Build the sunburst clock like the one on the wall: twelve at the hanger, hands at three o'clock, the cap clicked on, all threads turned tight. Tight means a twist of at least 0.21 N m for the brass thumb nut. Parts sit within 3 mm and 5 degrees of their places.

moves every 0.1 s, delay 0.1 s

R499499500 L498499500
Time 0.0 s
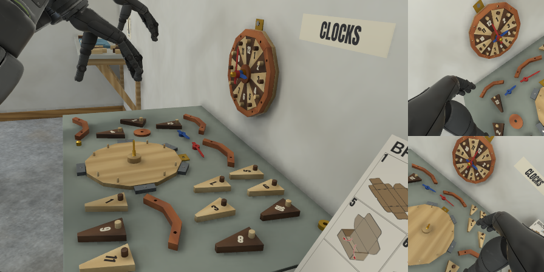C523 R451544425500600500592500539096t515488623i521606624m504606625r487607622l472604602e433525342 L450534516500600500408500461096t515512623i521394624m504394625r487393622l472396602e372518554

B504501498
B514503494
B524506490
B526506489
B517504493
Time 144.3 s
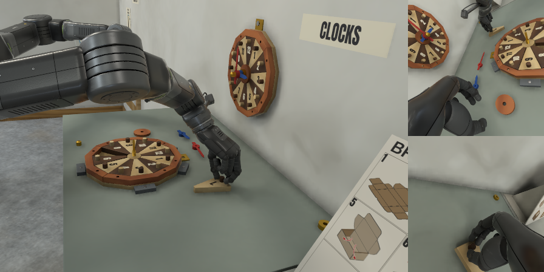C523 R519608435500600500591500459012t515532624i524559625m506559626r490540566l478539559e467530377 L452585526500600500412500548033t515477624i523429625m507429625r491459566l478460559e356538556

Rt500504500i499495500m500494500
Rt500499500i499494500m500497500
Rt500504499i499498499m500498499
Rt501509497i499497498m500498497r500500498l501500498
R499497499t501511497m500498498r500500497
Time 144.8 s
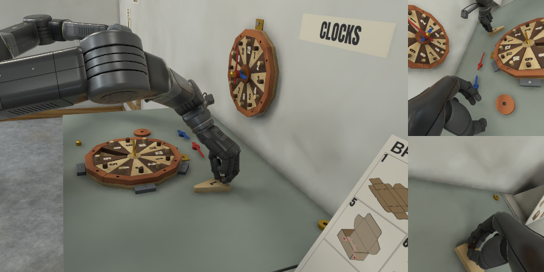C523 R519608435500600500591500459006t515533625i524554626m506554626r490540566l478539559e467530377 L452585526500600500412500548033t515477624i523429625m507429625r491459566l478460559e356538556

R499493499t501511497i499496498m500496498l501501497
R499482499i499495498r500500497
R500470498t501508497i499494498m500495498r500500497l501500498e496484499
R500459499r500500497l500500498e493477497
R499454499
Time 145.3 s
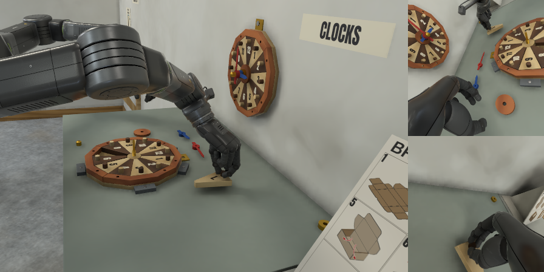C523 R518602435500600500591500459004t515536624i524555625m506555625r490540562l479540556e467527376 L452585526500600500412500548033t515477624i523429625m507429625r491459566l478460559e356537556

R489459502500493499500r500500497l500500498
R476469506501481499500
R461482511501468499500t500509498r500501497l500501498
R449491514502458499500e493491463
R442497517502452499500e493495464
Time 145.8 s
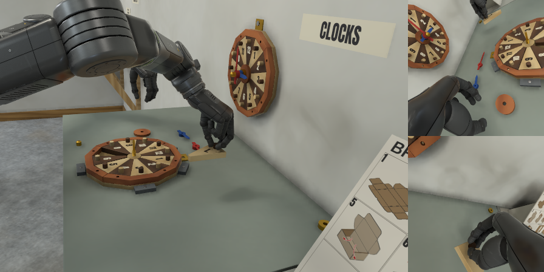C523 R510585437501600501598499480004t515535624i524555625m507555625r491540558l479540553e463517367 L452585526500600500412500548033t515477624i523429625m507429625r491459566l478460559e356537556

R440499518503450499500i499496499r499501499l500501498e494500466
R440499519503450499500e496505470
R440499518503450500500e497506475
R440500518503450501500t501509497r500502499e499509482
R441500518503450502500e501509489
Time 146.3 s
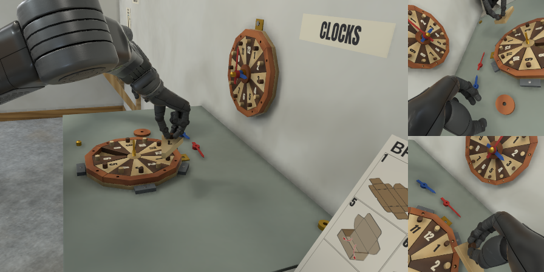C523 R481585447501600506580496560004t515536624i524555626m507555625r490541556l478542551e460517352 L452585526500600500412500548033t515477624i523429625m507429625r491459566l478460559e356538556

R441500519503450502500e504510498
R442499519503450502500
R441500520503450503500
R441500520502450504500
R444503519502453504500
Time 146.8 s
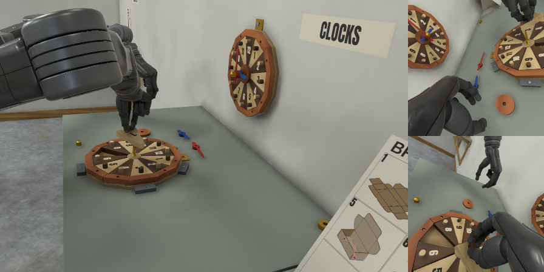C523 R452585456493600507507494600004t515536624i524555626m507555625r490543556l478542551e463523352 L452585526500600500412500548033t515477624i523429625m507429625r491459566l478460559e356538556

R451510517502458503500
R464519512501470503500e510529534
R481526505500484502500
R493525500
R499518499
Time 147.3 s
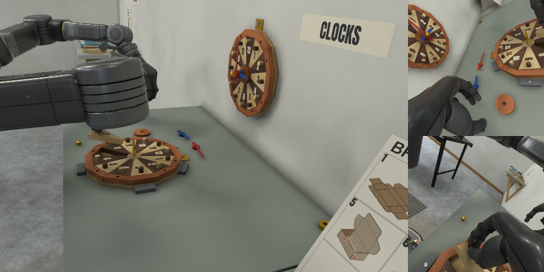C523 R431592463486599502449492586004t515536624i524555626m507555625r490543556l478542551e469537368 L452585526500600500412500548033t515477624i523429625m507429625r491459566l478460559e356538556

R500510499
R500504499
hold
R499499499501500500500
hold
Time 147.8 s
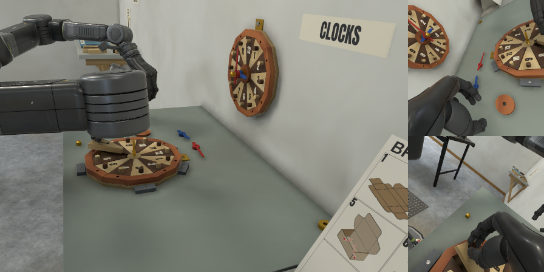C523 R431597463486599502449491586004t515536624i524555626m507555625r490543556l478542551e469541368 L452585526500600500412500548033t515477624i523429625m507429625r491459566l478460559e356538556

hold
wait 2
R500498499
hold
hold
R500499498
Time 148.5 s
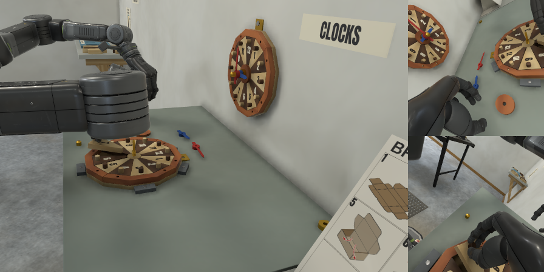C523 R431597463486599502449491585004t515536624i524555626m507555625r490543556l478542551e469541368 L452585526500600500412500548033t515477624i523429625m507429625r491459566l478460559e356538556

Ri498495498m499496499
hold
hold
R500500498500498499500
R501501498501496499500
R501504498
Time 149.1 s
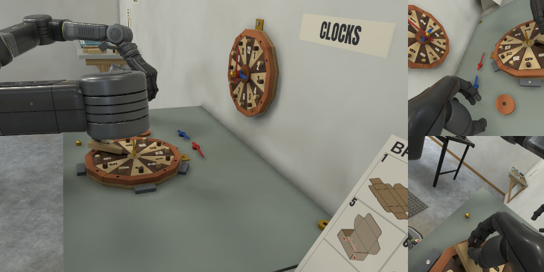C523 R431597463486599502448491585004t515536624i524555626m506554626r490543556l478542551e469541368 L452585526500600500412500548033t515477624i523429625m507429625r491459566l478460559e356538556

R500507498
R500507498
R501505498500500499500
R503503498500500497500
R504502498499500496500
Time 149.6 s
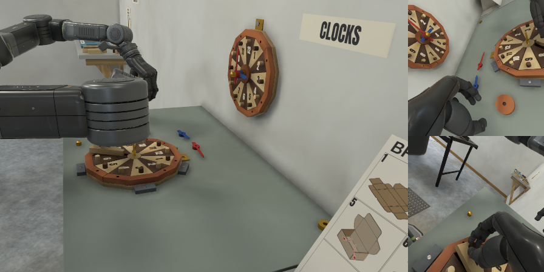C523 R431600463486599503446490583004t515536624i524555626m506554626r490543556l478542551e470544368 L452585526500600500412500548033t515477624i523429625m507429625r491459566l478460559e356538556

R504501498
R503501499500500498500
R500503499500500497500t499508498i499494498
R498506499500500495500
R497509499499500493500e499489508
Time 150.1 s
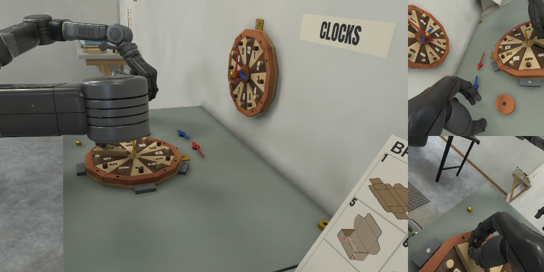C523 R434601463492600502445494584004t515536624i524555626m506554626r490543556l478542551e470542368 L452585526500600500412500548033t515477624i523429625m507429625r491459566l478460559e356538556

R497511499499500493500e499489508
R497506499e499491506
Re500499502
hold
hold
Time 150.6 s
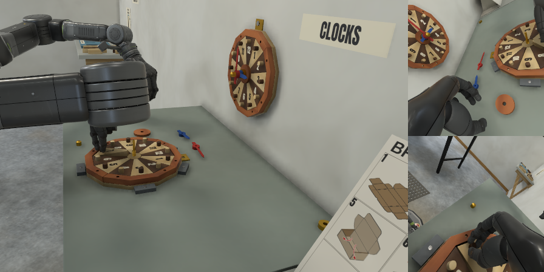C523 R433605463500600501445500584003t514536624i524555626m506555626r490543556l478542551e469538371 L452585526500600500412500548033t515477624i523429625m507429625r491459566l478460559e356538556

hold
Lt500501500i500498501
Lt500508501i499490502m499509494
Lt500520502i496477502m498520479
Lt501529500i495474500m499526461
Lt501527497i495476496m501518461
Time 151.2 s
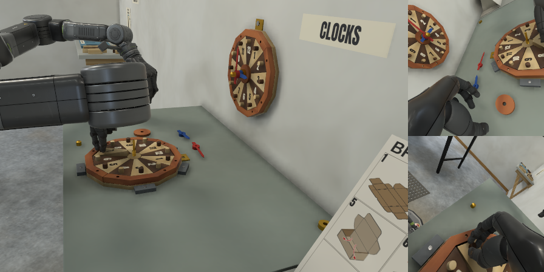C523 R433605463500600501445500584003t514536624i524555626m506555626r490543556l478542551e469538371 L452585526500600500412500548047t514490626i521412628m505445612r491459566l478460559e356538556

Li495487496m501507475
Lm501500487
Lm500500493
hold
Rt501507498 Lt500498501i500501500
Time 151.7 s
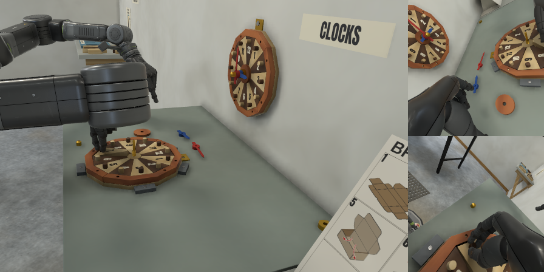C523 R433605463500600501445500584003t514536624i524555626m506555626r490543556l478542551e469538371 L452585526500600500412500548071t515512623i515394624m506456575r491459566l478460559e356538556

Rt500504499i499498499m500498499 L500504496500499500500t500489502i500506502
Rt500499500i500501500m500501500 L500511492500497500500t500485501i500511502
R499500499 L501527483500493500500t500486499i500515499
Rt500498500i500502500m500502500 L501543475500489500500t500491495i500512497
R499499499t500497500i500502500m500502500 L501546473500489500500t500496496i500507494
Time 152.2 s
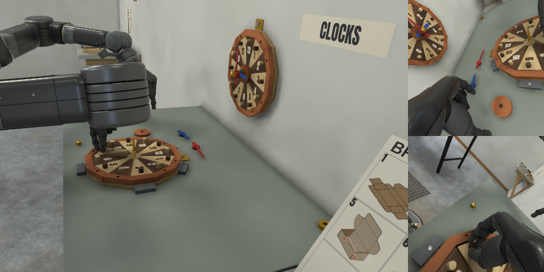C523 R433605463500600501445500584006t514535624i524556626m505556626r490543556l478542551e469538371 L452593522500600500409500542048t515496624i515409625m506457574r491459566l478460559e357539556

R500496498t500496500i500503500m500504500 L501535479500492500500t500497496
R500490498500500500500t500490500i500509500m500511499r500499502l500499501 L501517488500495499500t500497503i500503501m500500499
R501483497500501500500t501487500i500513500m500514499r500498506l501498505 Lt502501500i500500499m500499500
R508481488500506500500t501492500m501511500r500499505l500498504 L499500498t500501498
R519484475500512500500m501505500r500499503l501498506e495487465 Lt499501497m500500501
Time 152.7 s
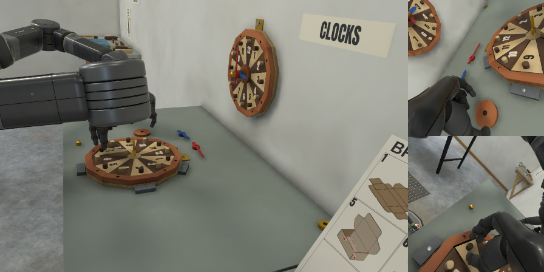C523 R433602462500600500445500584024t514526624i524565626m505566625r490542558l478541552e469537370 L453606515500600500405500532042t516492622i515414622m506457574r491459566l478460559e360542556

R531487461500519500500i499502500r500498504e491487448 Lt498500497
R537486453500523500500l501500504e485488440 Le500497500
R540486449500525500500l500500502e480492437
R541484450500526500500r500500502
R541486450499526500500l500500501
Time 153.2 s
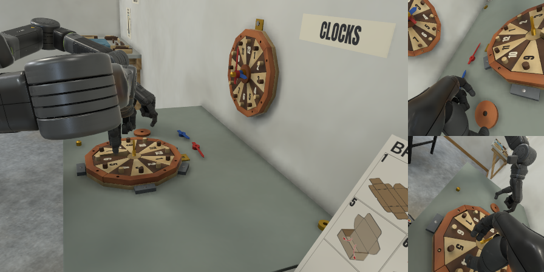C523 R450593442500600501479499598033t515523624i523571626m506571625r490539564l479539559e463531345 L453605515500600500405500532043t515493618i515414620m506456575r491459566l478460559e361541556

R541486449499526500500r500501501
R540485450499525500500r500501501
R539485451499525500500e470505459
R532488461499521500500e477503472
R521491474500514500500e485504483
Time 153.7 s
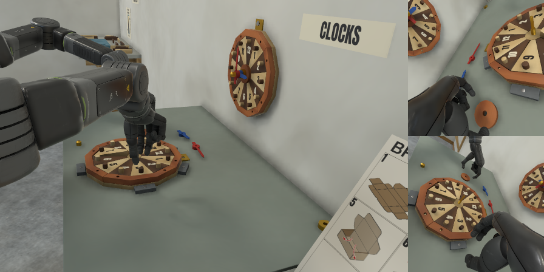C523 R470587417500600500523500597033t515523624i523571626m506571625r490540566l479539560e449534319 L453606515500600500405500532043t515493618i515414620m506457575r491459566l478460559e361541556

R511495487499507500500e493501492
hold
hold
R499498501500499499500
hold
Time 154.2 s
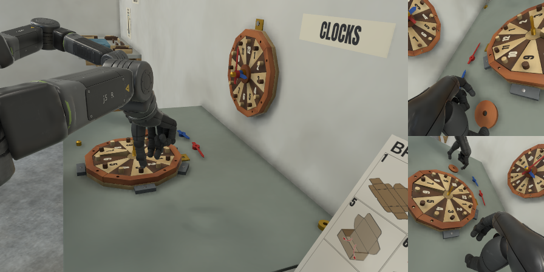C523 R475585412499600500532501595033t515523624i523571626m506571625r490540566l479539560e445535315 L453606515500600500405500532043t515493618i515414620m506457575r491459566l478460559e361541556

hold
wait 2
R499500500 L499499501
L499500501
hold
R499499500
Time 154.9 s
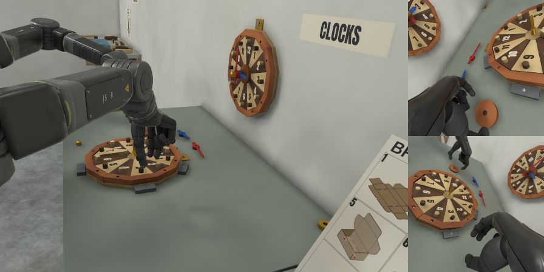C523 R475585412500600500531500595033t515523624i523571626m506571625r490540566l479539560e445535315 L453606515500600500405500532043t515493618i515414620m506457575r491459566l478460559e360541556

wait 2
R499499500 L499505500
L499511500
L499515501500500501500
R499499500 L499515501
L499512500
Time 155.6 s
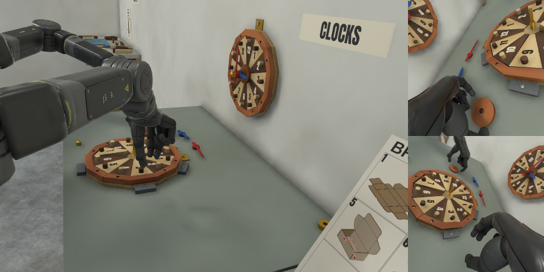C523 R474585412500600500531500595033t515523624i523571626m506571625r490540566l479539560e445535315 L453610516499600500405499532043t515493618i515414620m506457575r491459566l478460559e361542556

L499508499
L500504499
hold
L499499500
hold
Li499500500
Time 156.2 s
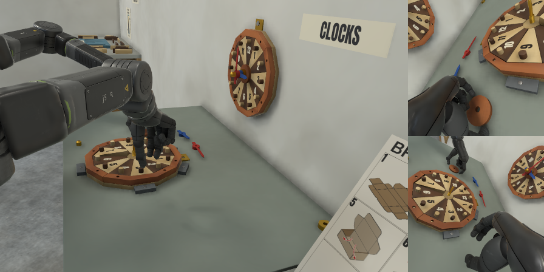C523 R474585412500600500531500595033t515523624i523571626m506571625r490540566l479539560e445535315 L453614516499600500405500532043t515493618i515414620m506457575r491459566l478460559e362544556

L500500500t500495493i499505492
L500503500t500494492
L499505500t500495492i500504492
L499505500t501495494i501504494
L499504500t501496496i501505496
Lt500498502i500503501m500500499
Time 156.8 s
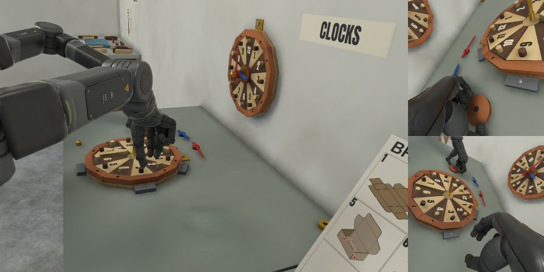C523 R474585412500600500531500595033t515523624i523571626m506571625r490540566l479539560e445535315 L453615516499600500405500532034t515486609i515420610m506457575r491459566l478460559e362545556

Lt499497503i500504502m500500497r500500499l501500499
Lr500500497l501500498
Lt501495498i501505498m500500497
Lm500500498l500500498
L498500500
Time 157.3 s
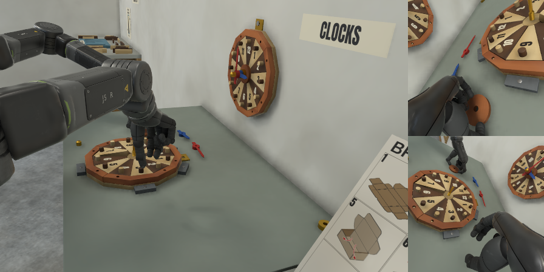C523 R474585412500600500531500595033t515523624i523571626m506571625r490540566l479539560e445535315 L453615516500600500405500532032t514485610i515421610m506456572r491459563l479460557e362545556

L499497500
L499493500
L499487500m500500499r499499499l500500499
L499477499t500495499i500505498m500500498r499499498
L500468499l500499498e495487500
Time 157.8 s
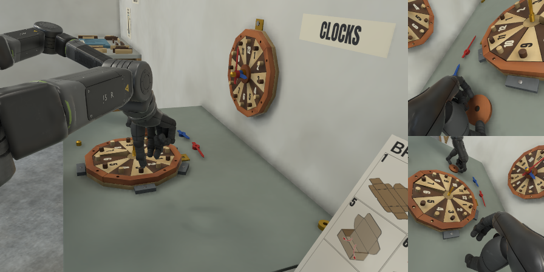C523 R474585413500600500531500595033t515523624i523571626m506571625r490540566l479539560e445535315 L453614516499600500405499532030t516484608i516422609m506456570r490459562l479460556e362544556

L500461496501499500500t500494499i501506498m500500498r500500498e497483499
L500460490501496500500t500493499i501507499m500500498e501483498
L501470471501489502500t501492499r500499498l500500499e514483495
L503482453500482503500i501508498m501499498l500500499e532479489
L504493439500477503500t501491498i501509497r500499498l500500498
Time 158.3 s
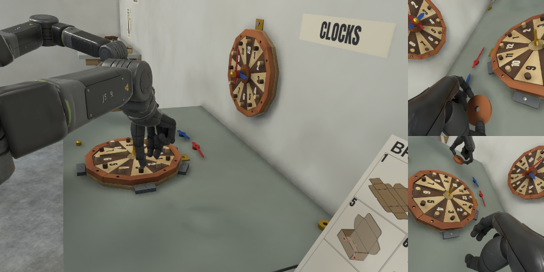C523 R474585413500600500531500595033t515523624i523571626m506571625r490540566l479539560e445534315 L453597511499600500403499526030t515484608i516422609m506456567r490459560l478459554e362537555

L506495434500474503500
L505497432500473504500t500490497i501510497m500500498r500500498l501499499
L505498432500472504500e571480453
L504498433499473503500t500489497i502511497m500500498r500499498l500499499e567483445
L504497437499475502500e558487443
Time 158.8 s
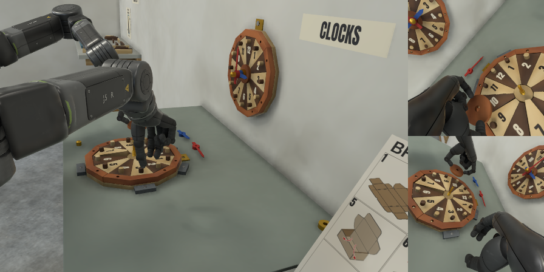C523 R475585412500600500531500595033t515523624i523571626m506571625r490540566l479539560e445535315 L455595479492600499402492484030t516484608i516422609m507455565r490458557l479459552e392527541

L502498453499481502500e541492453
L500499471499488502500
L499498489499494501500
hold
L499499501
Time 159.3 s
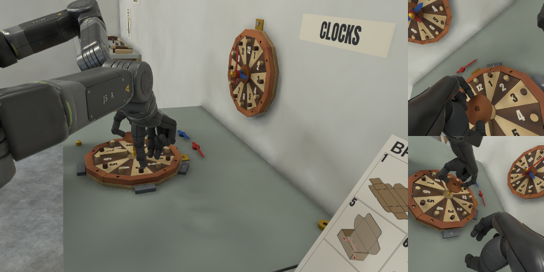C523 R475585412500600500531500595033t515523624i523571626m506571625r490540566l479539560e445534315 L457594459490599496410489457030t516484608i516422609m507455564r490457556l478458551e410523521

hold
hold
R493500507500498500500t500502500i500498500m500499500 L496497508500505499500
R486502516499494499500t500507499i500496499m500497499r500500498l500500498 L491495519500511498500
R472505533498487498500t500502500i500498500m500499500r499500500l501500500 L484492538500521497500
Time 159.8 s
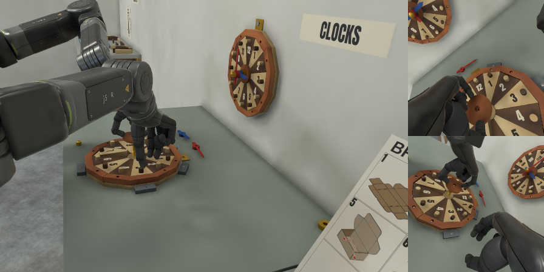C523 R474586413500600500531500595033t515523624i523571626m506571625r490540566l479539560e445534315 L457594459490599496410489458030t516484608i516422609m507455564r490457556l478458551e409523522

R461508547497482497500 L477489554500531497500e436506560
R454510554497479496500t500497500i500501500r500500501l500500501 L473487563500536496500e417510563
R454510554498479496500t500498500 L473487563500537495500e410515553
R456510549499480496500e524487557 L475488557500535496500e416519539
R461509544499482497500e520489557 L478488552500532496500e426521525
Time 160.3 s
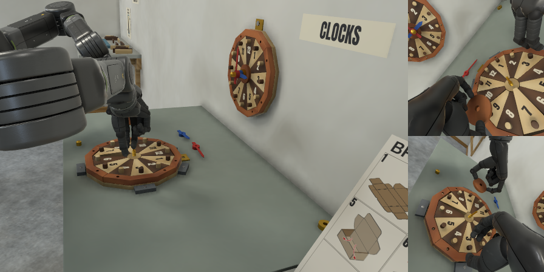C523 R456590434506600496502504600030t515525624i523569625m506570625r490540566l479539560e458528335 L446589484495600500400495506030t516484608i516422609m507455564r490457556l478458551e377527549

R462508543499482497500e516491559 L481489544499527497500e441521516
R460509547500481496500e513495565 L486493533499520497500e460517508
R461508545500482496500e508497564 L491495521500514498500
R469507534500486497500e504500550
R482503519501492499500e501500527 L498498502
